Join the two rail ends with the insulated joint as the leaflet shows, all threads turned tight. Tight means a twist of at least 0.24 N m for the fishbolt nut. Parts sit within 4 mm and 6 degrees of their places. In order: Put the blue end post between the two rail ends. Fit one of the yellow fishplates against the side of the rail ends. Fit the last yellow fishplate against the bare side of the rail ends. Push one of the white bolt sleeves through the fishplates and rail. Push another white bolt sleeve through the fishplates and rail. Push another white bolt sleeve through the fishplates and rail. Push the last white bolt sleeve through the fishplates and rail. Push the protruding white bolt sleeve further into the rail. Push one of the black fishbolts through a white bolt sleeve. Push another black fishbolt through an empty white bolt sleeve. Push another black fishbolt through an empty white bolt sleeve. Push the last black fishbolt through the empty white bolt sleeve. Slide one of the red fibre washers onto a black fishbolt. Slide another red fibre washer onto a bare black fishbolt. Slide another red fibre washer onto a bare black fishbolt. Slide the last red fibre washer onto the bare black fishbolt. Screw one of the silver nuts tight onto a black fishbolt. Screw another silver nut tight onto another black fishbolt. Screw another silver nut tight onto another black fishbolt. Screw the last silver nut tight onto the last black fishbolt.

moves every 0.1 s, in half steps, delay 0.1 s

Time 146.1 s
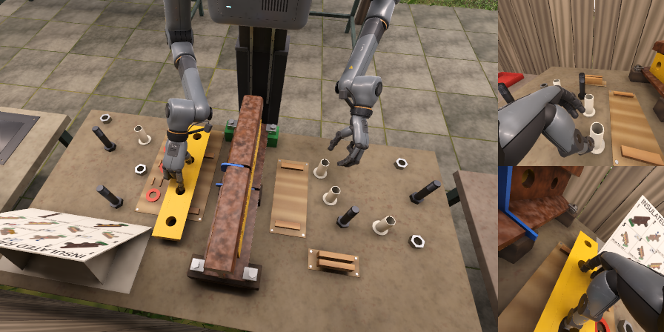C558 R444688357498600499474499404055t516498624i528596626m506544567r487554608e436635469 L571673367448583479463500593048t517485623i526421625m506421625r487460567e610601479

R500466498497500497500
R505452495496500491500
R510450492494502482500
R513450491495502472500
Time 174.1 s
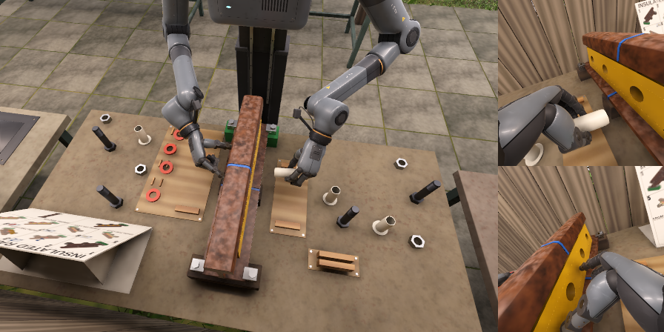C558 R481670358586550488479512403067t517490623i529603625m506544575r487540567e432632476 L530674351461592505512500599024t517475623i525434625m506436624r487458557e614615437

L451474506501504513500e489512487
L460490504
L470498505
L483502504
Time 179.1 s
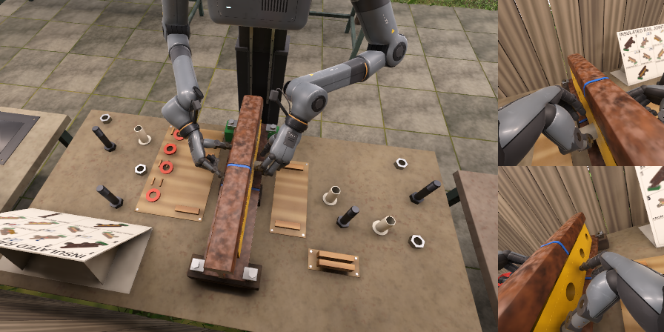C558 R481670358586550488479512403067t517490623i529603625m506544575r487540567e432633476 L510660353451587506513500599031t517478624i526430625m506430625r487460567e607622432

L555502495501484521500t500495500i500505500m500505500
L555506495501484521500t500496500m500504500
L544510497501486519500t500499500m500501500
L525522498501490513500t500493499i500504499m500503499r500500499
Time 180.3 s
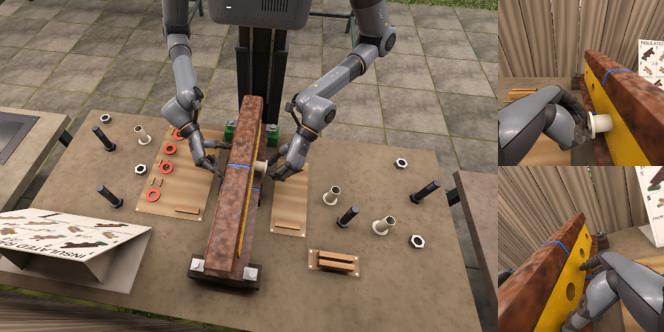C558 R481670358586550488479512403067t517490623i529603625m506544575r487540567e433633476 L515669353436576499499500600019t517471623i525435624m506435625r487460567e603624446

L481500503
hold
hold
L500500500r500500499
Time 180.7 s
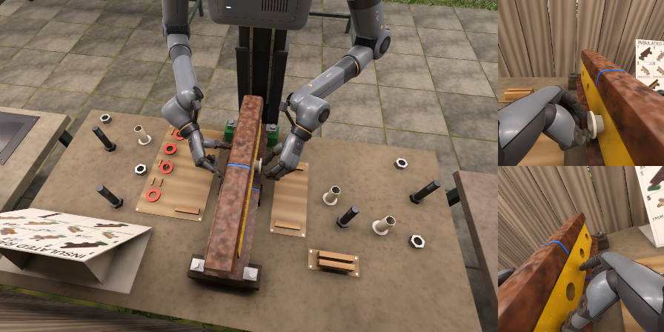C558 R481670358586550488479512403067t517490623i529603625m506544575r487540567e433633476 L512669353436576499499500600020t517471623i525435624m506435625r487460567e600626446

hold
L498500501
L489500501
L481500503
L478500505
L481500503
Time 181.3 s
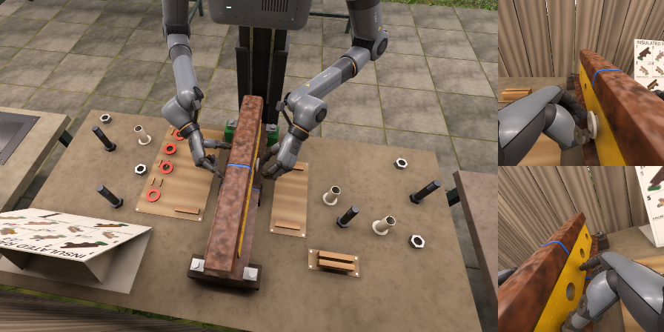C558 R481670358586550488479512403067t517490623i529603625m506544575r487540567e433633476 L508670354436576499499500600020t517471623i525435624m506435625r487460566e598628447

L489500501
hold
L496498501
hold
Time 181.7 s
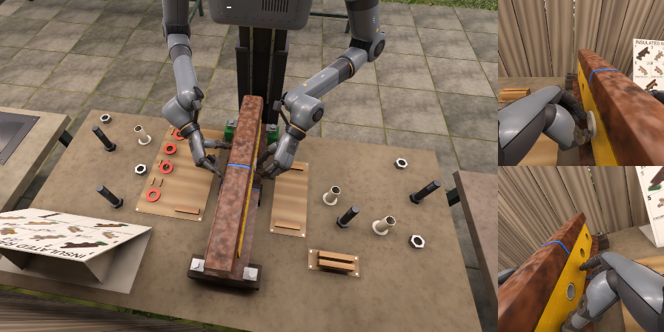C558 R481670358586550488479512403067t517490623i529603625m506544575r487540567e432633476 L508670354436577499499500600019t517471623i525435624m506435625r487460566e597628447

L498498501t500504501i500496501m500497500
L508494500t501511500i501489500m500491499
L522488495t501518500i502482500m500486499
L548482491t500514500i501487500
L571478489500498500500t500506500i501494500m500493500e558458498
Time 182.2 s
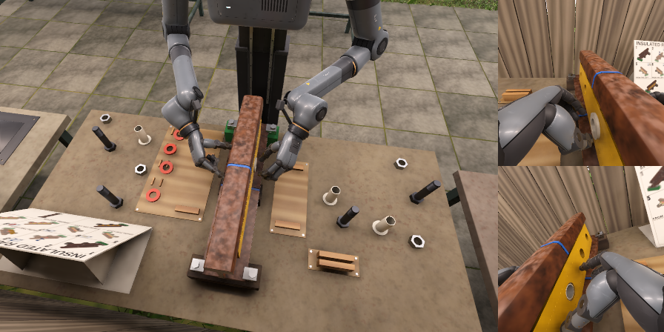C558 R481670358586550488479512403067t517490623i529603625m506544575r487540567e432633476 L512667353436576499499500600048t517486624i527420625m506423624r487460566e601626446

L593478484500494500500i500501500e565448502
L604480481500492498500
L606484482500490498500t500499500
L606490482501488496500
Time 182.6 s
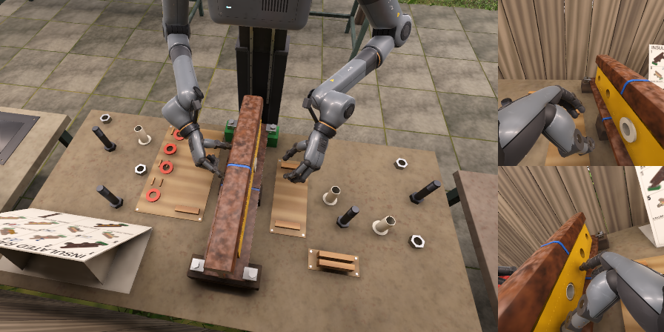C558 R481670358586550488479512403067t517490623i529603625m506544575r487540567e432633476 L534663349436577496493500600049t517486624i526421625m506421624r487460566e615614448

L608502482501484496500
L608514482501478494500
L606526482500474492500
L599534484500470492500
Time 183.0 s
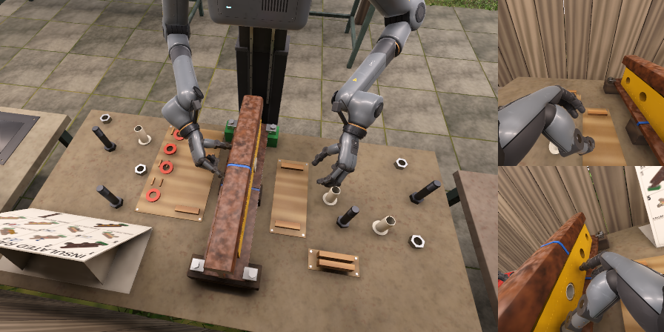C558 R481670358586550488479512403067t517490623i529603625m506544575r487540567e432633476 L554665346440579489481499598049t517486624i526421625m506421624r487460566e619608452

L588536485501472494500e479516528
L577532489501474494500e481516518
L556524492501482494500e484514513
L534516494501488496500e485512509
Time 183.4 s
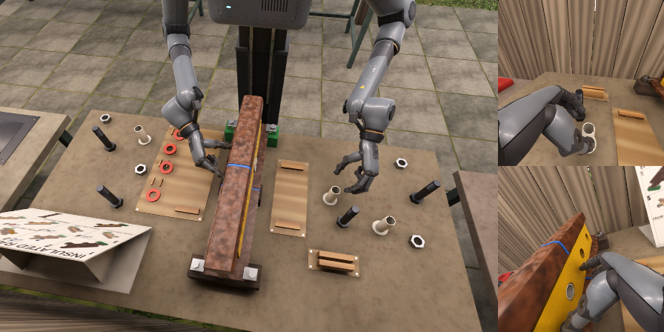C558 R481670358586550488479512403067t517490623i529603625m506544575r487540567e432632476 L573672342447582479462500593049t517486624i526421625m506421624r487460566e616610458

hold
L502500499
L500500500
hold
L498502500t500497500i500503500m500502500
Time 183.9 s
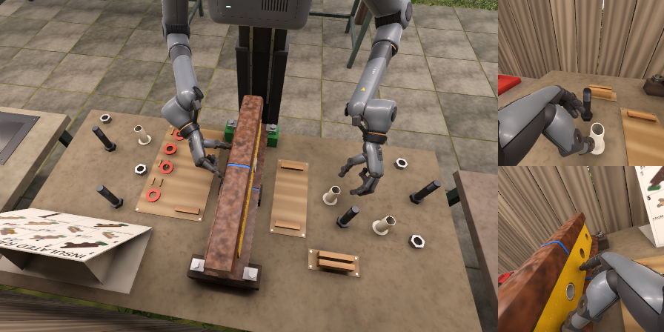C558 R481670358586550488479512403067t517490623i529603625m506544575r487540567e432632476 L575673342448583477459500591049t517486624i526421625m506421624r487460566e614611459

L490510498t500495500i500505500m500505500
L481522495500500498500
L471534491t500496500i500505500m500505500
L468540488t500496500i500505500m500505500
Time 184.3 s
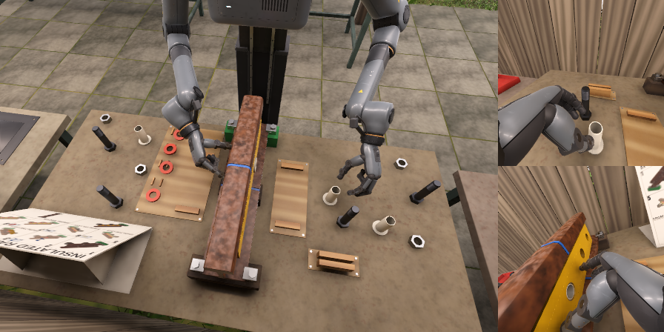C558 R481670358586550488479512403067t517490623i529603625m506544575r487540567e432632476 L574676341449583477459500591041t517482624i526425625m506425624r487460566e612614458

L472536489t500496500i500505500
L477528492t500496500i500505500m500504500
L488514497t500496500i500505500m500504500
L496504499t500496500i500505500m500504500
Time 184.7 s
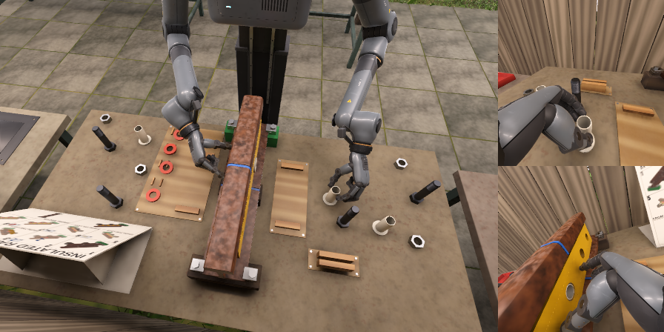C558 R481670358586550488479512403067t517490623i529603625m506544575r487540567e433632476 L567684339449583477459500591030t517477624i525431625m506430624r487460566e605621456

Lt499495500i500505500m500504500
Lt499500500i500501500m500502500
Lt500494498i500503499m500502499
Lt501488497i500505498m500504498r500500497
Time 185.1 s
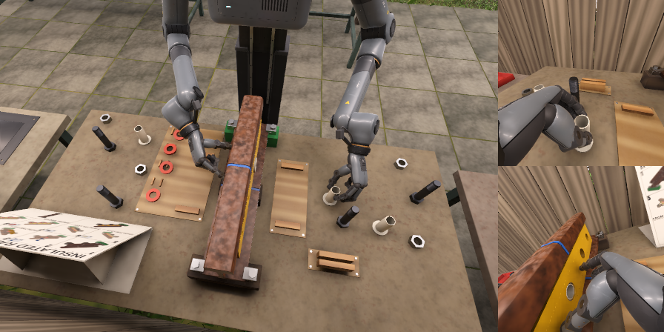C558 R481670358586550488479512403067t517490623i529603625m506544575r487540567e432632476 L567684339449583477459500591026t517476624i525434625m506433625r487460566e605621455

Lt502483496i499507498m500506498
Lr500500497
L500492500i499508498m500507498r500500497
L500482500r500500497
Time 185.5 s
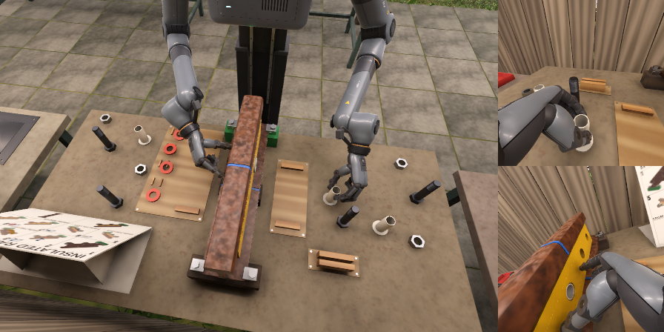C558 R481670358586550488479512403067t517490623i529603625m506544575r487540567e432632476 L567683339449583477459500591024t517474623i525435625m506433624r487460563e605621456

L500468500m500508497
L500460500r500500497
L500462500
L500474500
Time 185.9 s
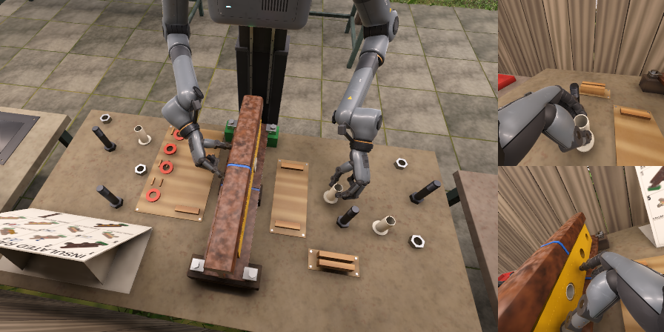C558 R481670358586550488479512403067t517490623i529603625m506544575r487540567e432632476 L567678339449583477459500591024t517474623i525435625m506433624r487460560e607619456

L500486500r500499498
hold
hold
Lr500499499
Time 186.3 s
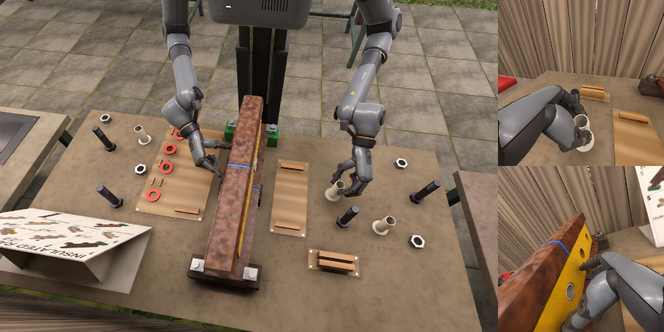C558 R481670358586550488479512403067t517490623i529603625m506544575r487540567e432632476 L567674339449583477459500591024t517474623i525435625m506433624r487459557e608618456

L498500500
L493500496499504496500
L484498490501512490500
L468494481503522480500
L454492472505532470500e534484422
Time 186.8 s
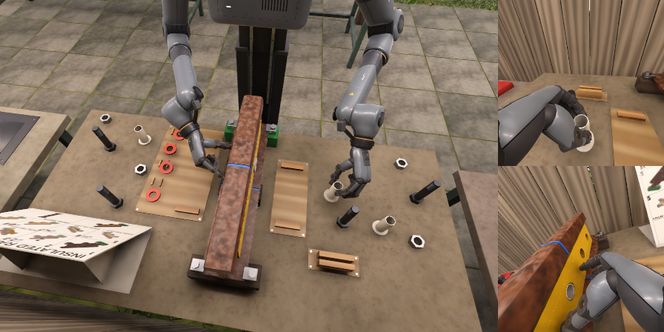C558 R481670358586550488479512403067t517490623i529603625m506544575r487540567e432632476 L565674337452586480465502594024t517474623i525435625m506433624r487458557e609617454

L440492466506540462500e532482399
L437492463506544460500
L440490466506542462500
L447492472505538466500
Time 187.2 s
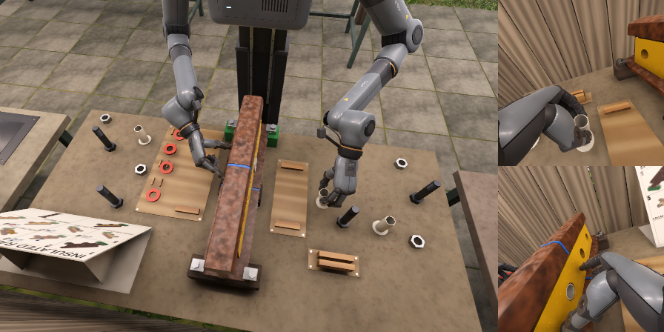C558 R481670358586550488479512403067t517490623i529603625m506544575r487540567e433633476 L552673330477597497498503600023t517474623i525435625m506433624r487458557e615614429

L458504479503528474500
L467516485503520482500
L475532494502510490500
L484542500501504496500
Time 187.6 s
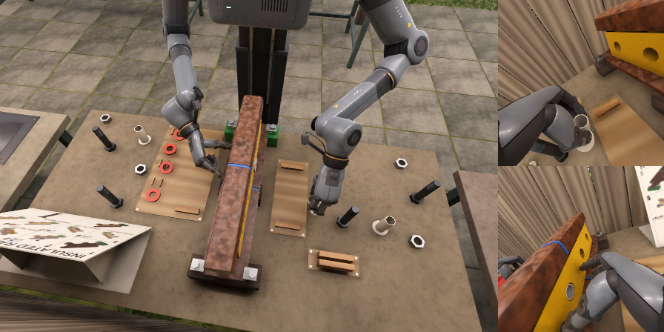C558 R481670358586550488479512403067t517490623i529603625m506544575r487540567e433633476 L545675327491600501515500599023t517474623i525435625m506433624r487458557e613614419

L481538503
L476528504
L468520504
L463520507
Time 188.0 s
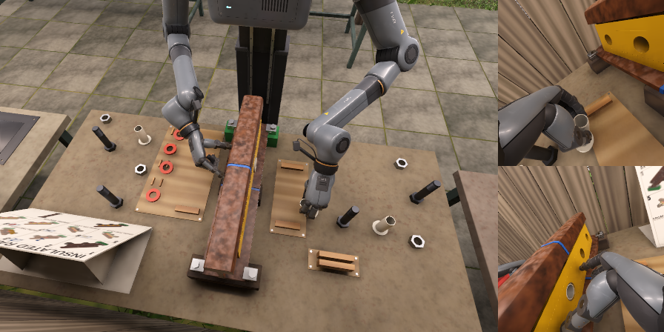C558 R481670358586550488479512403067t517490623i529603625m506544575r487540567e433632476 L541682327492600501515500599023t517474623i525435625m506433624r487458557e608618418

L463528507
L466534506
L469538507
L476540506
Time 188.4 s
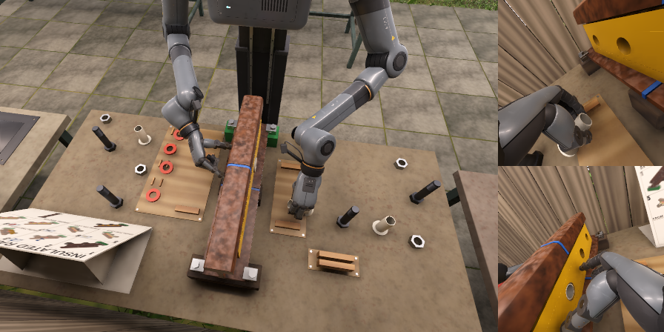C558 R481670358586550488479512403067t517490623i529603625m506544575r487540567e433633476 L532689329492600501515500599023t518474623i525435625m506434623r487458557e600623417

L483534504
L487526503t501486496i499508498m500506499r500499500
L494514500t500494498i500504499m500503500
Lt500496499
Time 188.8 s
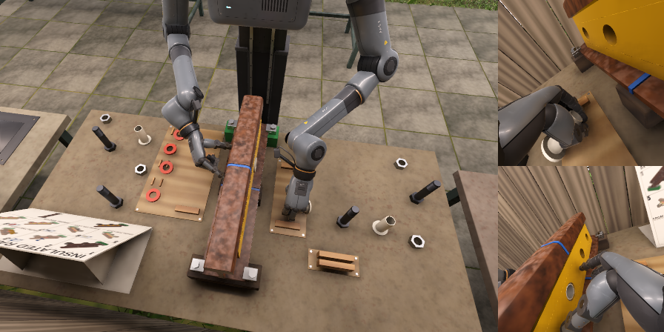C558 R481670358586550488479512403067t517490623i529603625m506544575r487540567e433633476 L529694329492600501515500599003t518461620i524443623m506441622r486457556e597626417

L500502500i500503500m500502500
Lt500496499i500504500m500502500
Lt500498500i500502500m500501500
Lt500499500i500501499m500499500
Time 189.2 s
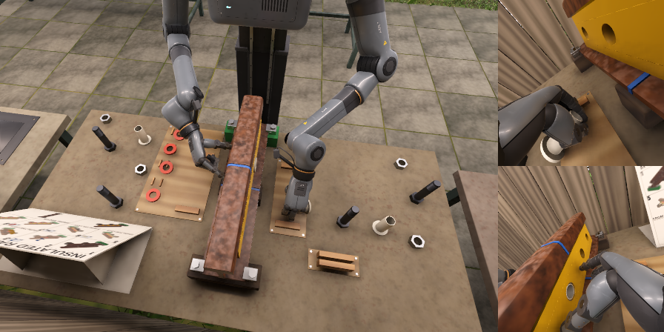C558 R481670358586550488479512403067t517490623i529603625m506544575r487540567e433633476 L529694329492600501515500599001t518461621i524443624m506443622r486457556e596626417

Lt500500499i500500499
Lt500501499i500499499m500497500
Lt500502500i500498500m500497500
Lt500502500i500497500m500496500
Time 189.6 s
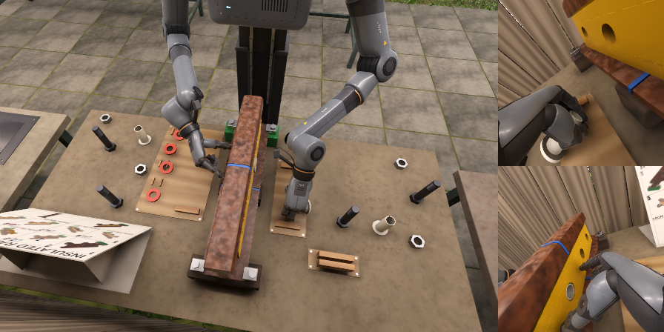C558 R481670358586550488479512403067t517490623i529603625m506544575r487540567e433633476 L529694329492600501515500599005t518462620i525441623m506441622r486457556e596626417

Lt500507501i501493501m500493501r500501501
Lt499516502i501486501m500487502r500501505
Lt499522503i502481502m500482502r500501505
Lt499521502i502482501m500482501r500501505
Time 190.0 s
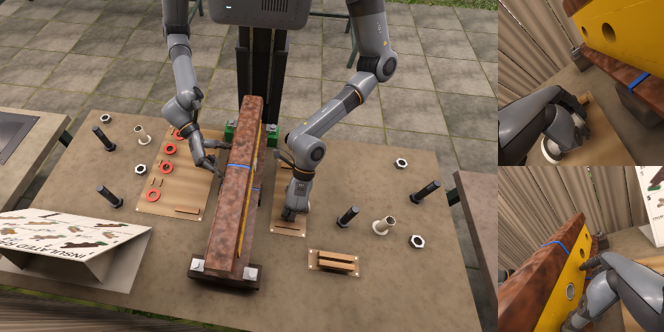C558 R481670358586550488479512403067t517490623i529603625m506544575r487540567e432633476 L529694329492600501515500599024t518472622i525432624m506431623r487458559e596626417

Lt500514501m500488501r500501505
Lt500508500i501494500m500490501r500501504
Lm500491501r500501504
Lm500490501
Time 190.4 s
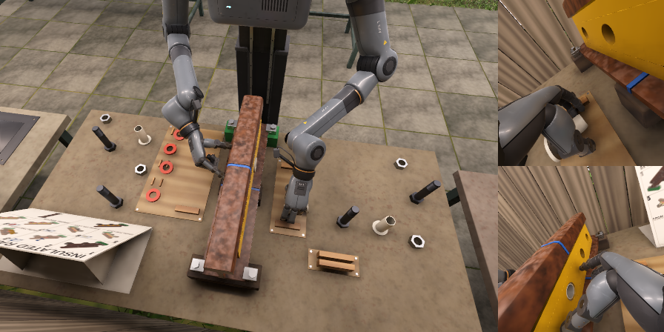C558 R481670358586550488479512403067t517490623i529603625m506544575r487540567e432632476 L529694330492600501515500599055t517490623i527417625m506421624r487459565e596626418

Lm500489501
Lm500489501
L501500496m500489501
L501488494m500488500e508492492
L501472494m500489500e515488491
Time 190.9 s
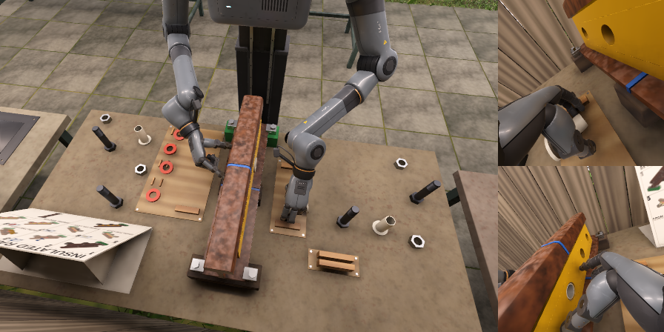C558 R481670358586550488479512403067t517490623i529603625m506544575r487540567e433632476 L529693330492600501515500599059t517491623i527416625m506415625r487460567e597625418

L512450493500500502500e526480494
L526436494501500504500m500501500
L543442494502500507500m500507500
L556458492501500511500
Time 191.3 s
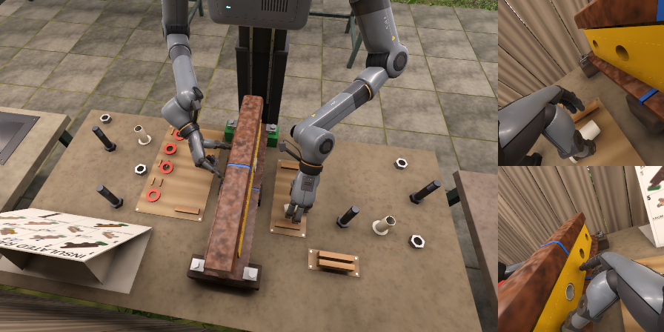C558 R481670358586550488479512403067t517490623i529603625m506544575r487540567e432632476 L533683329489599501515501599062t517491623i527416625m506409624r487460567e602622417

L563484489502500517500m500505500
L561508489505502522500
L550516490503500519500
L535514492501500513500
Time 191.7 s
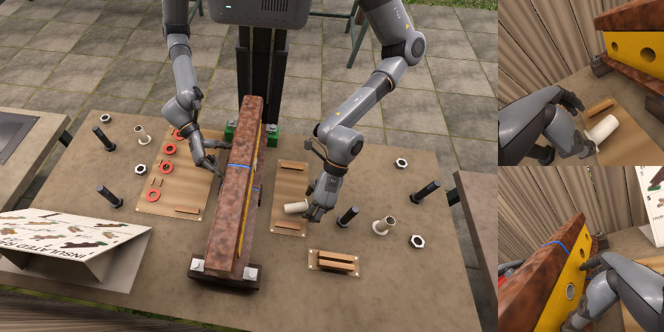C558 R481670358586550488479512403067t517490623i529603625m506544575r487540567e432632476 L546681326475597503515500599059t517491623i527416625m506415624r487460567e613614420

L517508498500500506500
hold
hold
hold
hold
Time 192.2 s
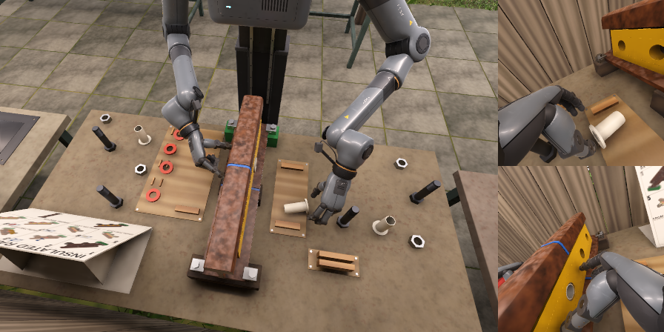C558 R481670358586550488479512403067t517490623i529603625m506544575r487540567e432632476 L548682326473596504515501599059t517491623i527416625m506415625r487460567e614613421

L491504504500494500500t500497500i500503500m500503500
L482508508502486500500t500495500i500505500m500505500
L469514515502474500500t500495500m500505500
L463518515500468500500t500495500i500505500m500505500
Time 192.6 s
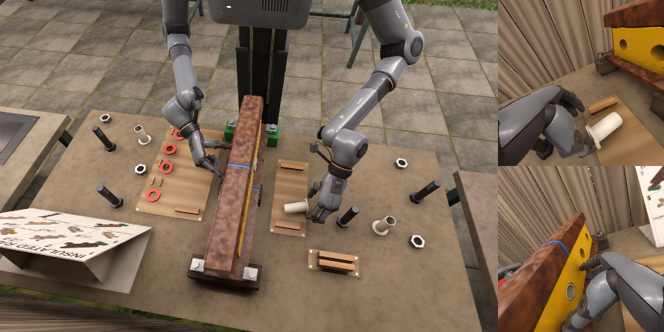C558 R481670358586550488479512403067t517490623i529603625m506544575r487540567e432632476 L546683327472596502508500600053t517488623i527419625m506418625r487460567e611616422

L467528514500474500500t500496500i500505500m500505500
L479534509500482500500t500496500i500505500m500505500
L491536504t500496500i499505500m500505500
L496532501i499505500m500505500
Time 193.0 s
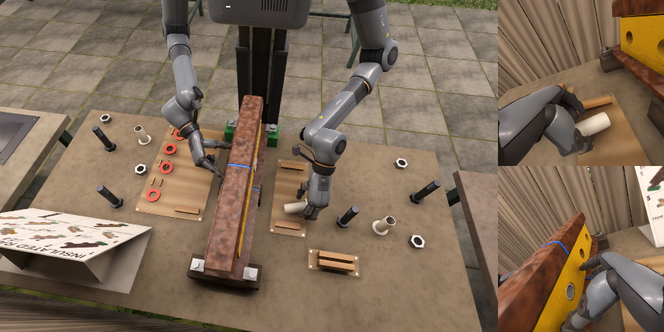C558 R481670358586550488479512403067t517490623i529603625m506544575r487540567e433632476 L539689329472596498490499600042t517483623i526425625m506424625r487460567e601626428

L498518500t500496500i499506500m500505500
Li499506500m500505500
Lt500496500i499506500m500505500
Lt500496500i499506500m500505500
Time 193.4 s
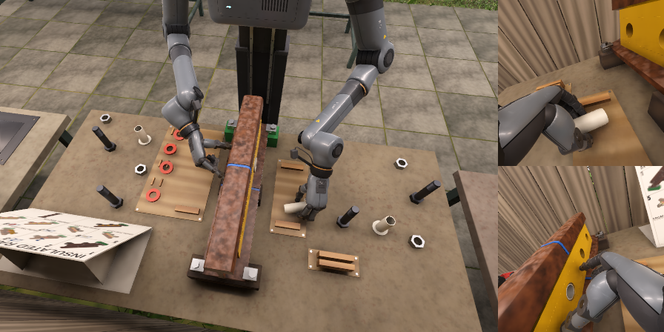C558 R481670358586550488479512403067t517490623i529603625m506544575r487540567e433632476 L539693329472596498490499600032t517479623i525432625m506430625r487460567e598627429

Lt500496500i499506500m500505500
Lt500501500i500501499m500505500
Lm500505500
L500498500t500498500i500504499m500501500
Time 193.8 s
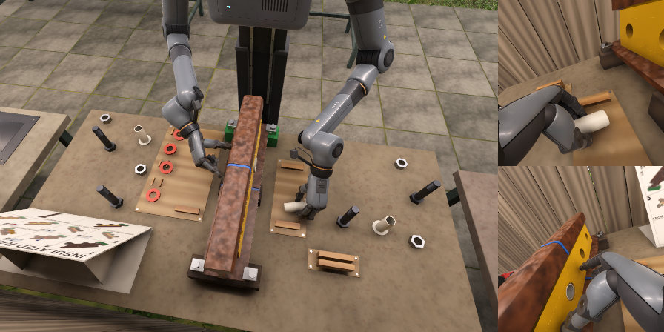C558 R481670358586550488479512403067t517490623i529603625m506544575r487540567e433632476 L539693329472596498491500600028t517479624i525435625m506436625r487460567e598627429

L500486500t501489498i499507499m500501499r500500499
L500472500t501482496i499510498m500504497r500500497e513492497
L500466500t502479495i499511497m500507497e517490496
L500466500r500500497e513492497
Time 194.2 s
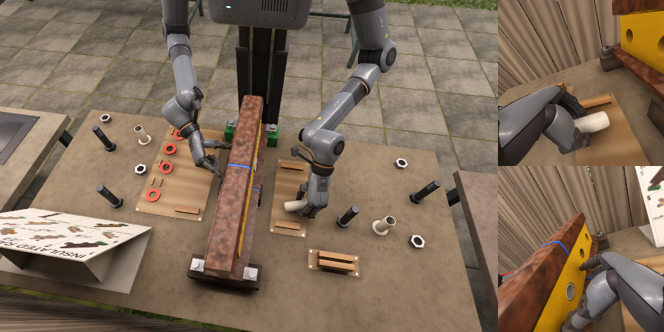C558 R481670358586550488479512403067t517490623i529603625m506544575r487540567e432632476 L539689329472596498491500600025t516477623i525436625m506436624r487460565e600626429

L500478500i499512497r500500497e507494498
Lm500507497r500500497e502498499
Li499512496r500500497
hold
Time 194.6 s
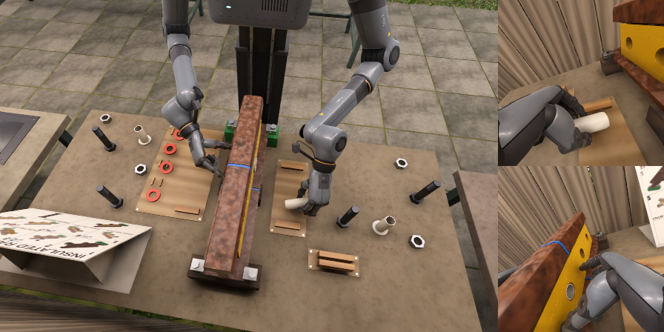C558 R481670358586550488479512403067t517490623i529603625m506544575r487540567e432632476 L539685329472596498491500600024t516477623i525436625m506437624r487460561e602625428

L498498500r500500497
L492492498500502502500
L481482493500506508500
L463468482500510515500r500499498
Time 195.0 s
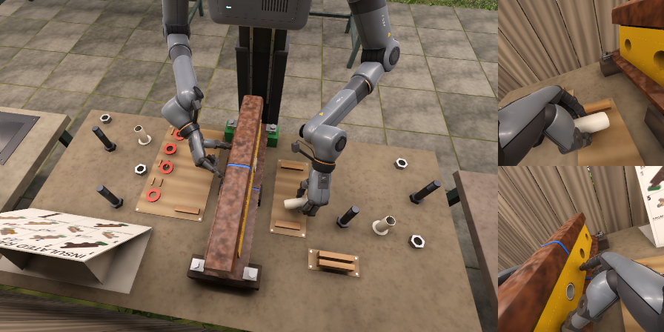C558 R481670358586550488479512403067t517490623i529603625m506544575r487540567e432633476 L538684329471596498492500600024t516477623i525436625m506437624r487460558e601625428

L449454475501514521500
L439446472500518525500
L437446474500520525500r500498499
L441456479501516521500
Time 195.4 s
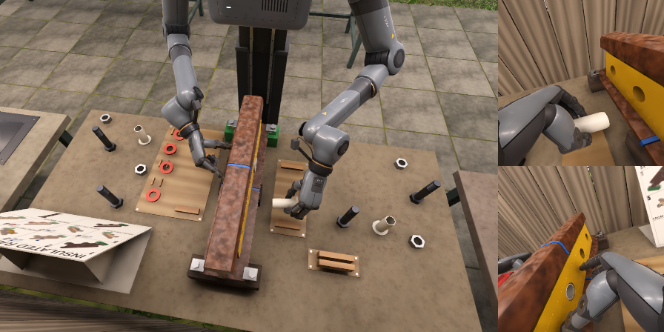C558 R481670358586550488479512403067t517490623i529603625m506544575r487540567e433633476 L526674324456590502503499600024t516477623i525436625m506437624r487459557e602623421

L448472487500510515500
L456490495500506508500e487502480
L467500502
L483502502500500502500
